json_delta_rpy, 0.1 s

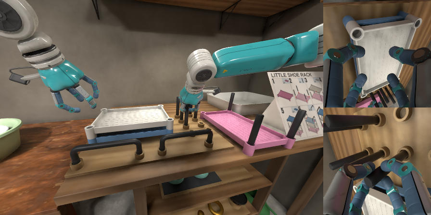R 546 -302 118, 58 -26 -77, -24 85 -46, 18, tips 0 -13 125, 16 0 124, 0 18 124, -16 0 124. L 553 72 180, 43 -26 -87, 76 62 18, 50, tips 0 32 123, 32 0 123, 0 -32 123, -32 0 123. Base. Head -21 20. Camera 164 -33 277, 88 -34 -34, -36 -93 0

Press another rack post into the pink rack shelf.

{"right": {"position": {"x": 0.3, "y": 0.0, "z": 0.3}, "grip": 0.02, "thumb": {"thumb_x": 0.0, "thumb_y": 4.7, "thumb_z": -1.9}, "index": {"index_x": -5.2, "index_y": 0.0, "index_z": -2.3}, "middle": {"middle_x": 0.0, "middle_y": -5.5, "middle_z": -2.2}, "ring": {"ring_x": 2.6, "ring_y": 0.0, "ring_z": -2.6}}}
